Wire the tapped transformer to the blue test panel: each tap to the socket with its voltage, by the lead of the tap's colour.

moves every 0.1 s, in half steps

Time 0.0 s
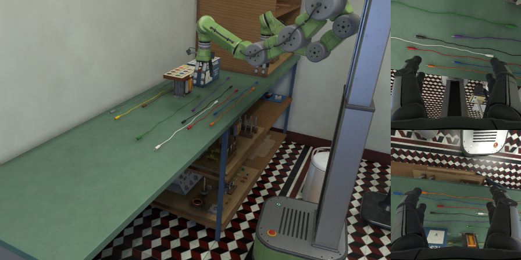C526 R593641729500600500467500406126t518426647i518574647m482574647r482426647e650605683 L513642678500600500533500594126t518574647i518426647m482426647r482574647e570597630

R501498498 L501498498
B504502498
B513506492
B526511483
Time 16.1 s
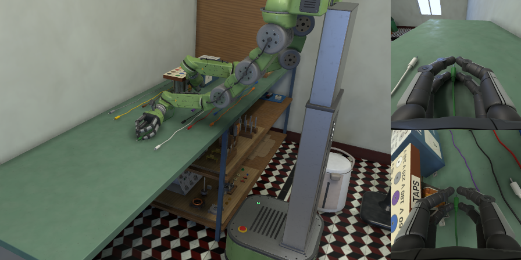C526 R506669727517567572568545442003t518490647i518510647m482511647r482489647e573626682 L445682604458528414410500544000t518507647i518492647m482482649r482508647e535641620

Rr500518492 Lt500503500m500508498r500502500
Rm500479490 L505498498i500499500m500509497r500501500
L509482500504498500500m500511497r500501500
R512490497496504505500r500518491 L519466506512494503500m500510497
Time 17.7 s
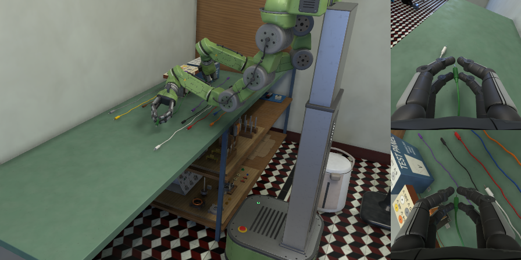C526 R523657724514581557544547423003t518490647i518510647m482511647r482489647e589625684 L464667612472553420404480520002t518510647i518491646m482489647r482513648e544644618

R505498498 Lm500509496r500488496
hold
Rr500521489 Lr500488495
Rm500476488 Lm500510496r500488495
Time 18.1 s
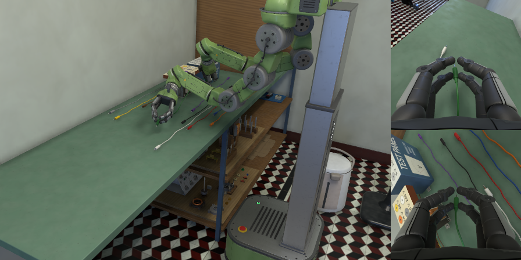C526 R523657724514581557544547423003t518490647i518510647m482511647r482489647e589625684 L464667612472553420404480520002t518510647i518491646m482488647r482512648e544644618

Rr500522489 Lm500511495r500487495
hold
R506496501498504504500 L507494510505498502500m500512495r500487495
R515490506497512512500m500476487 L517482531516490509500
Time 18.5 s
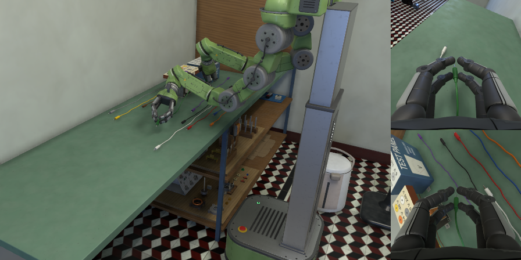C526 R523657724514581557543547422003t518490647i518510647m482511647r482489647e589625684 L464667613472554420404480520002t518510647i518491646m482488647r482511647e544644618

R518486513494516519500 L521472551523484512500r500487494
R516488518496518520500r500523489 L521470557525484513500m500513495
R509492519498516519500 L518476554524486511500r500486494
R505494522498518519500m500475487 L516476553524484511500m500514494
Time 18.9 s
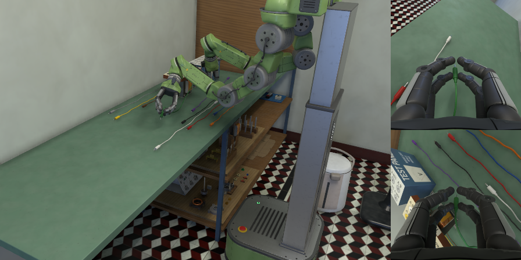C526 R526655727510584553527549417003t518490647i518510647m482511647r482489647e592627686 L468662624475564427405469505002t518510647i518491646m482488647r482511647e543640622

R502494525497520521500r500523488 L518472558527482512500
R500494529498520523500 L522468564529482513500m500515494r500486494
R502496529498520523500r500524488 L523468567530482516500
R502496529498522523500 L522468569530482516500m500516493
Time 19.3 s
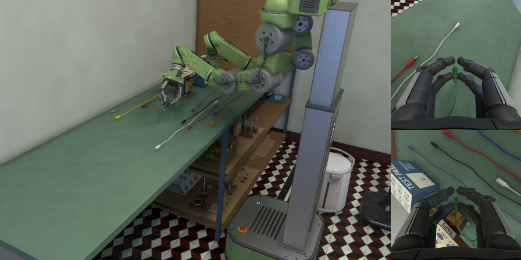C526 R526654733503586550506550414003t518490647i518510647m482510647r482489647e593630688 L472657637477575438409461486002t518510647i518491646m482488647r482511647e543625626

R501494531498522523500 L523468571531480514500
R501492533499520522500 L522468578531480509500r500485493
R502488540496518520500 L524468583532482507500m500517493
R504480550491514520500m500474486r500525487 L528468589532482506500
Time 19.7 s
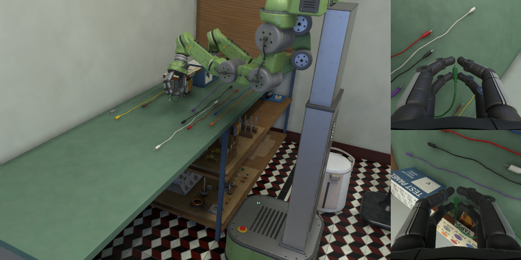C526 R525653740497587549486548413003t518490647i518510647m482510647r482489647e593633691 L477651654478585453416459465002t518510647i518491646m482488647r482511647e543615630

R507470562486512518500 L530466594532482506500
R510464572483510514500 L530466596531482503500m500518492
R511460579481508513500e487486529 L530466594531482503500r500484493e497464531
R512458582480506515500e480470559 L530468594531482503500e498468530
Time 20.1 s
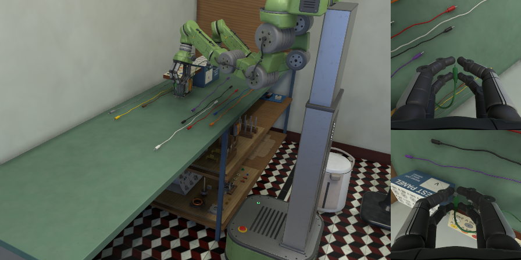C526 R527646754490592539474535410003t518490647i518510647m482510647r482489647e591630699 L483644675481593470423467446002t518510647i518491646m482488647r482511647e543607636

R512456582480506515500e482462564 L530468594533482504500m500519492e500476530
R512456582481506513500r500526487 L530468594533482504500m500519491
R511458579481506513500 L530466596533482504500
R509458578481506513500 L530468596533482504500m500519491
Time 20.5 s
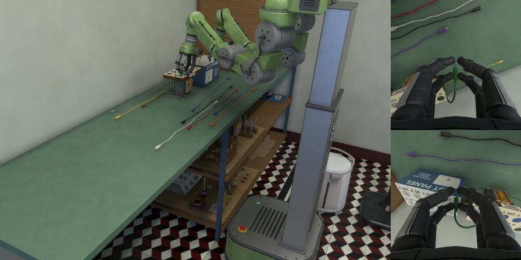C526 R529638771482595525468518407003t518490647i518510647m482510647r482489647e588622713 L489638696481598489431479431002t518510647i518491646m482489647r482511647e543604643

R506458579481506513500m500473486r500526486 L526468595533482504500m500520491r500483492
R497464571484506512500e490450568 L515472585531482505500
R485476559486504511500m500473485 L494476572529484504500
R469490541492504508500r500526486 L470486552526486505500m500520490
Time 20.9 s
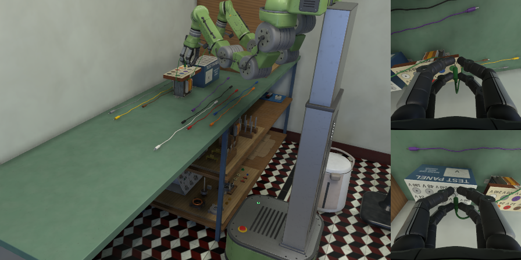C526 R528632787475596513463503407003t518490647i518510647m482511647r482490646e585612727 L492633715479597507441493419002t518510647i518491646m482489647r482511647e542606652

R457502527496504505500r500526486 L449498532522488505500r500482492
R464508512 L452506514514492504500m500521490
R483504503 L475502502
Rm500472484 Lr500481491
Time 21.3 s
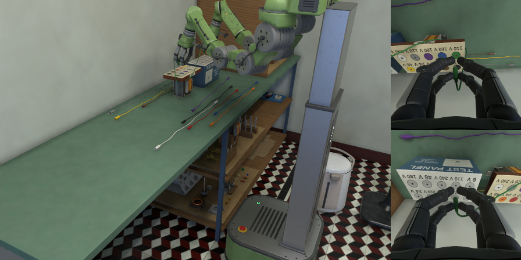C526 R520633791474596511462500408003t518490647i518510647m482511647r482490646e581610732 L484633721476596515446500416002t518510647i518491646m482489647r482511647e538608654

R504496495501500503500r500526487 Lm500521490
Rm500471484
Lr500480491
Lm500522490
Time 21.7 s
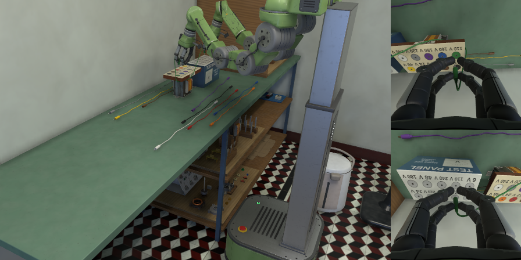C526 R521633791473596511462500408003t518490647i518510647m482511647r482490646e581610732 L485633721476596515446500416002t518510647i518491646m482489647r482511647e538608653

Rm500471483 Lm500522489
Rr500527487 L496498494r500480490
L497498492r500479490
hold
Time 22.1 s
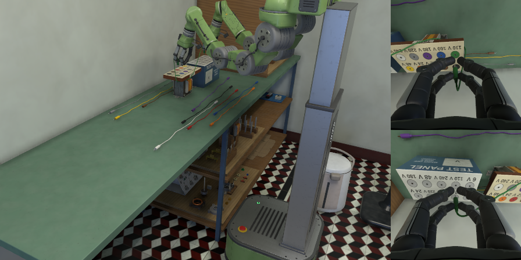C526 R521633791473596511462500408003t518490647i518510647m482511647r482490647e581610732 L484633720476596515446500416002t518510647i518491646m482489647r482511647e537608653

Rm500470483 Lm500523489
hold
Rm500470482r500527486 Lr500478489
R501508498 L503510497499500502500
R501524498497500503500 L505526498498500504500m500523488
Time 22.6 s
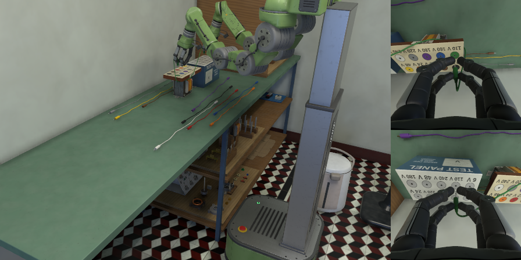C526 R521634791473596511462500408003t518490647i518510647m482511647r482490647e581610732 L484635720475596515446499416002t518510647i518491646m482489647r482511647e538609653

R501536498494500504500 L504540500497500507500
R501540498494500504500m500469482 L504542500495500507500
R501532498 L503536499496500505500r500477489
R502520496r500527485 L503522497m500524488
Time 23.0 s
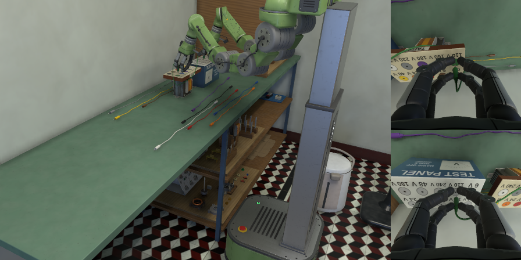C526 R521642791471595508462496408003t518490647i518510647m482510647r482490647e583615732 L484643721471595512446495416002t518510647i518491646m482489647r482511647e540613653

R500512496m500469482 L502512496r500477488
R500508496 L502506496
R499504497 L499506497m500524487r500476488
R499504497m500469481 L498504499
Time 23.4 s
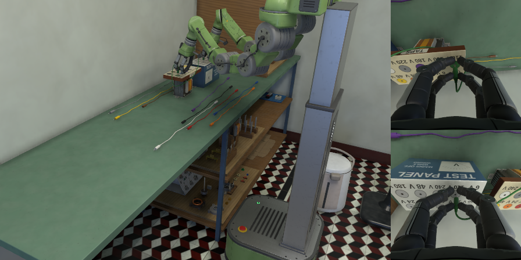C526 R520644791471595508462496408003t518490647i518510647m482510647r482490647e583616731 L484645721471595512446495416002t518510647i518491646m482489647r482511647e540614652

R498504499r500528484 L498504499
R498504499 L499504497m500525487
R501506498 L500504496
R502508496 L502504496r500475488
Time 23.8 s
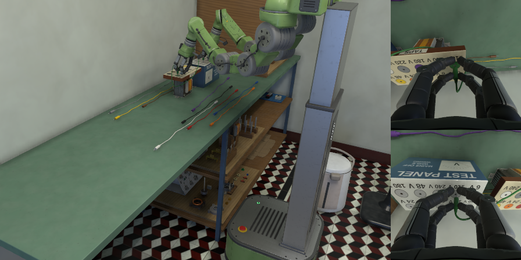C526 R520644792470595508462496408003t518490647i518510647m482510646r482489647e583616731 L484645721471595512446495416002t518510647i518491646m482489647r482511647e540615652

R502508495 L502504496
R502508496 Lr500475487
Rr500529484 L501504498500500500500
Lm500525486
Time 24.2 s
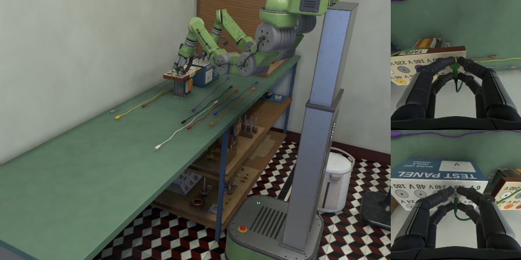C526 R520644792470595509462496408003t518490647i518510647m482510646r482489647e583617731 L484646721471595513447495416002t518510647i518491646m482489647r482511647e540615652

hold
Rm500469483 Lm500526486r500474487
R502502496r500529483
R502498496r500530483
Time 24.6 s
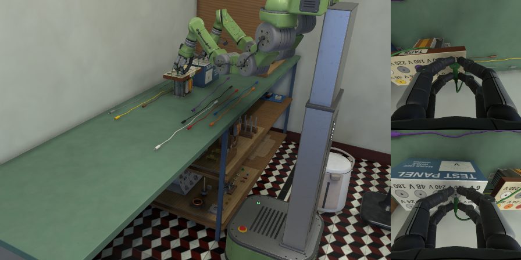C526 R520644791470595508462496408003t518490647i518510647m482510646r482489647e583617731 L484646721471595513447495416002t518510647i518491646m482490647r482511647e540615652

R500494496m500469483
R499488497
R501480498 Lr500473486
R502474496 Lm500526486
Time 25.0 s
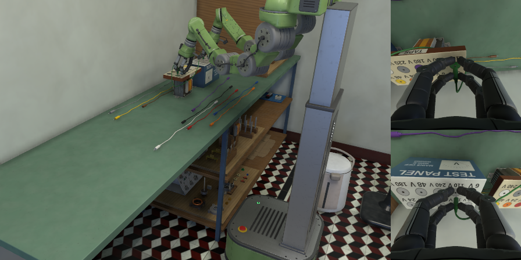C526 R520642791471595508462496408003t518490647i518510647m482510647r482489647e582615732 L484646721471595512447495416002t518510647i518491646m482490647r482511647e540615652

R502480496m500469482r500530483
hold
hold
Lm500527486r500472486
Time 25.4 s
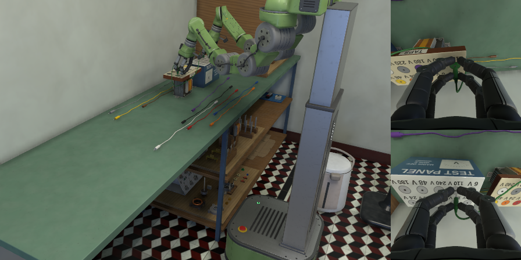C526 R520640791471595508462496408003t518490647i518510647m482510647r482489647e582614732 L484646721471595512447495416002t518510647i518491646m482490647r482511647e540615652

Rr500531482
hold
R500498496 Lr500472485
R500496496
R500496496
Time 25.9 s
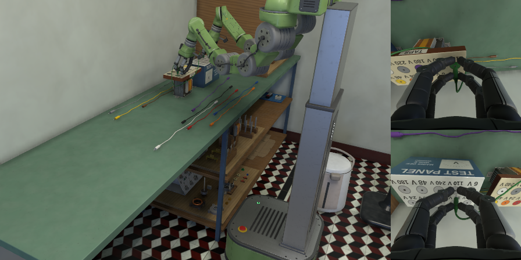C526 R520640791471595508462496408003t518490647i518510647m482510647r482489647e582614732 L484646721471595512447495416002t518510647i518491646m482490647r482511647e540615652

Lr500471485
hold
hold
R503504497505500498500r500532482 Lm500528485
R504510495509500495500 Lr500471484
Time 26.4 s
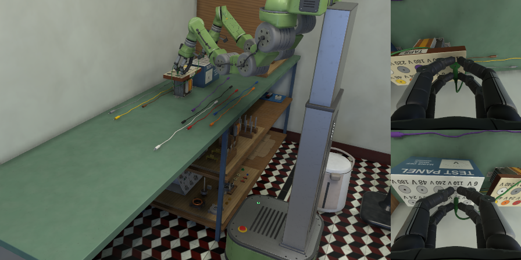C526 R520640791471595509462497408003t518490647i518510647m482510647r482489647e582614732 L484646721471595512447495416002t518510647i518491646m482489647r482511647e540615652

R502512495m500469481
R502512496
R503510499r500532481 Lr500470484
R501508498
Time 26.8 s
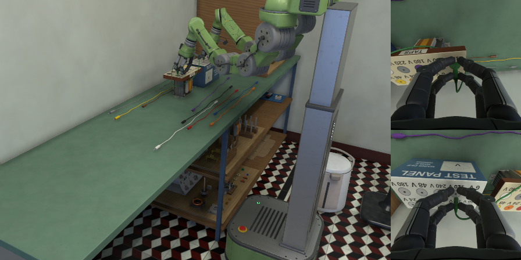C526 R520643791473596512462500408003t518490647i518510647m482510647r482489647e582616730 L484646721471595513447495416002t518510647i518491646m482489647r482511647e540615652

R498504499
R496502498
R496504498 Lm500529485
R499504497r500533481 Lm500529484
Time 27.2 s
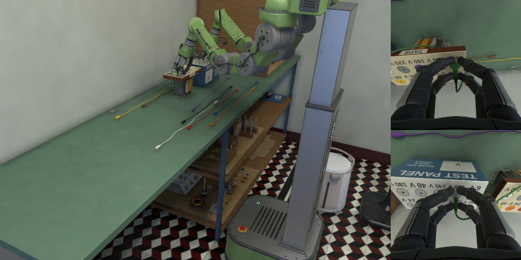C526 R520644791473596512462500408003t518490647i518510647m482510647r482489647e582617730 L484646721471595512447495416002t518510647i518491646m482489647r482511647e540615652

R502506496
R503506497 Lr500470483
hold
Lr500469483
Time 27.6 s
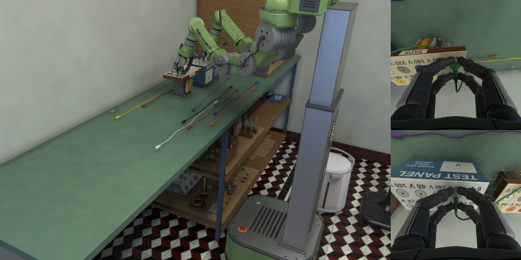C526 R520645791473595512462500408003t518490647i518510647m482510646r482489647e582617730 L484646721471595512447495416002t518510647i518491646m482489647r482511647e540615652

hold
Rr500533480 Lm500530484
hold
R502508496 L502506496m500530483
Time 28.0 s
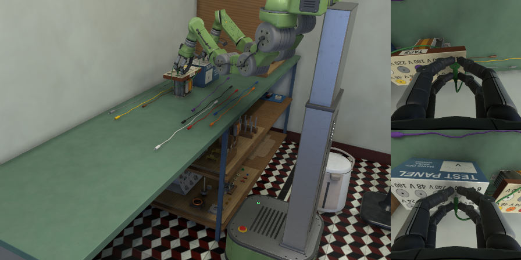C526 R520645791472595512462500408003t518490647i518510647m482510646r482490647e582617730 L484646721471595513447495416002t518510647i518491646m482489647r482510647e540615652

R502512496r500534480 L502512496
R502516496 L502516496
R502516496 L502518496
hold
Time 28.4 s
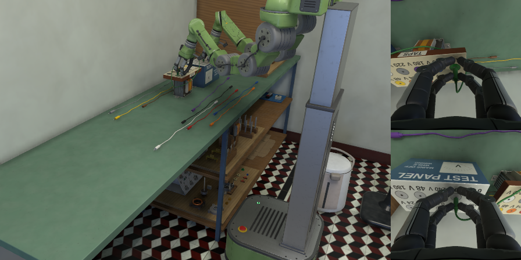C526 R520646791472595512462501408003t518490647i518510647m482510646r482490646e583618730 L484647721470595513446495416002t518510647i518491646m482489647r482511647e541616652

Rt500503500i500497500m500482492r500519492 Lt500497500i500502500m500517492r500482492
R499510497499500497500t500505500i500495500m500495498r500506498 Lt500495500i500505500m500505498r500494498
R499508497t500505500i500495500m500498500r500502500 L501506498t500495500m500502499r500498499
R499506497t500501499i500497498m500494498r500505498 Lt500499499i500502499m500505499r500495499
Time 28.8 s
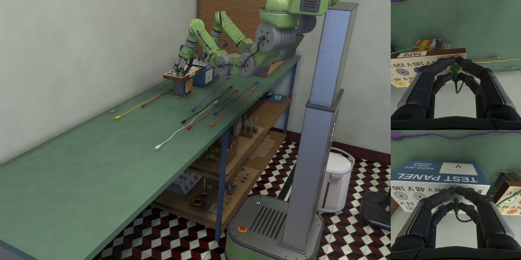C526 R520647791473595512462501408000t518494647i518507647m482511647r482489647e583619729 L484647721471595513447495416000t518506647i518493647m482488647r482512647e541616652

R501500498t500502498i500495497m500492497r500507497 L499502497t500498498i500504497m500508497r500492497
Rt500500498i500498497m500495498r500505498 Lt500500498i500501498m500505498r500494498
Rt500495500i500504500m500500499r500499500 L502498496t500505500i500496500m500500499r500500499
Rt500492501i500509501m500504500r500495500 Lt500508501i500492501m500497500r500503500
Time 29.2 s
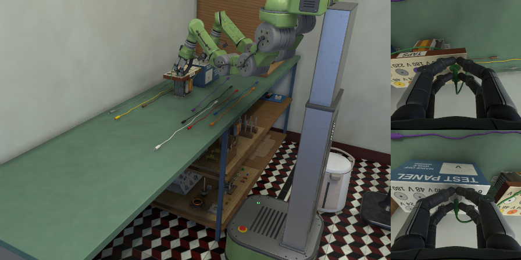C526 R520647791473596512462501408001t518491646i518508646m482512647r482489647e583618729 L484648721471595512446495416001t518509646i518492646m482487647r482512647e541616652

Rt500493501m500504500r500495500 Li500492501m500497500r500504500
Rm500504500r500495500 Lm500497500r500503499
Rm500502500r500498500 Lt500502500
Lm500499500r500501500
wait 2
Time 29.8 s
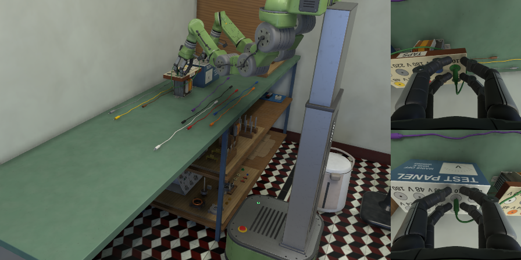C526 R520647791473596512462501408014t518485647i518515647m482516647r482484647e583618729 L484648721471595512446495416014t518515647i518485647m482484647r482516647e541616652

hold
Lr500499500
hold
L503498497
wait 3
R497472497 L499474497504500495500
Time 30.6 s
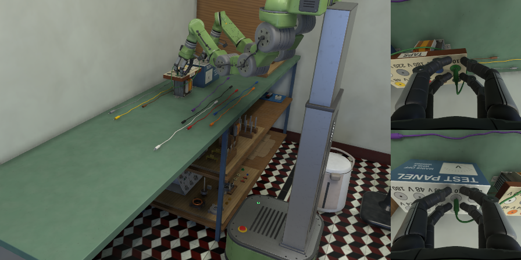C526 R520647791473596512462501408014t518485647i518515647m482516647r482484647e583618729 L484648721471595512446495416014t518515647i518485647m482484647r482515647e541616652

R495452498 L498454499507500490500
R496460498 L498462499506500492500
L499486497
R501498498
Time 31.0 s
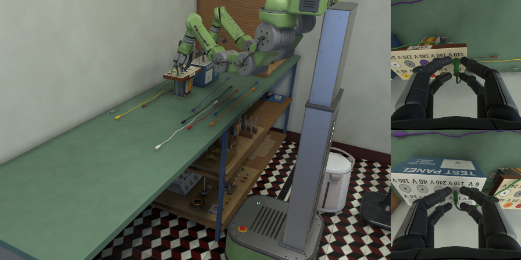C526 R519641791473596512462501408014t518485647i518515647m482516647r482484647e581615731 L484642721476596515446500416014t518515647i518485647m482484647r482515647e538613652

hold
hold
Rt500503500i500496500m500497500r500503500 Lt500496500i500503500m500503500r500497500
Rt500506500i500494500m500495500r500505500 Lt500494500i500505500m500505500r500495500
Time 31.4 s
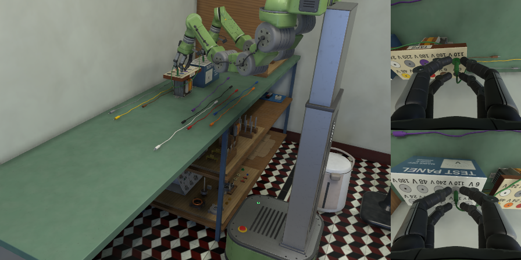C526 R519641791473596512462501408011t518486647i518514647m482515647r482485647e581615731 L484642721476596515446500416012t518514647i518486647m482485647r482514647e538613652

Rm500495500 Li500505500m500505500r500495500
Rt500506500i500494500m500495500r500505500 Lt500494500i500506500m500505500r500494500
Rt500506500i500494500m500494500r500505500 Lt500494500i500506500m500505500r500494500
Rt500505500i500494500m500494500r500505500 Lt500494500i500506500m500505500r500494500
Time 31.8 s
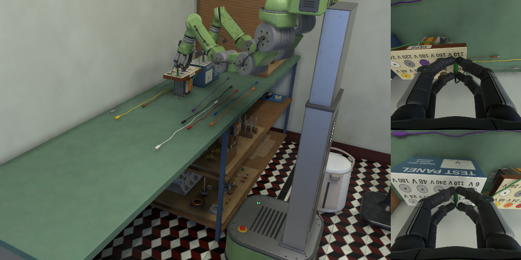C526 R519641791473596512462501408000t518494647i518508648m482510647r482491647e581615731 L484641721476596515446500416000t518506647i518492647m482491647r482508647e538613652

Rt500506500i500493500m500494500r500505500 Lt500494500i500506500m500505500r500494500
Rt500506499i500493499m500493499r500506500 Lt500494499i500507499m500506499r500493499
Rm500492499r500507499 Li500508499m500507499r500497499
Rr500508499 Lm500508498
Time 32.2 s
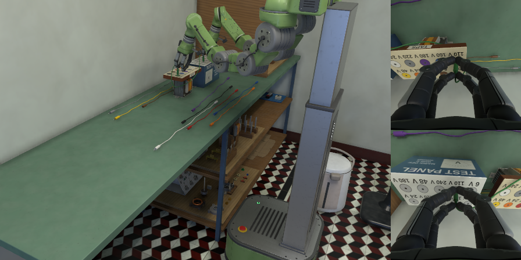C526 R519641791473596512462501408000t518495648i518507649m482508649r482492648e581615731 L484641721476596515446500416000t518505648i518493649m482492648r482508648e538612653

Rt500509496i500486494m500489495r500511495 Lt500492496i500512494m500510495r500489495
Rt500523487i500467480m500470481r500530482 Lt500490495i500514493m500512494r500485494
R502502496t500536474i500451458m500453460r500546461 L502502496
R502502496t500541467i500446447m500449450r500551451 L502502496
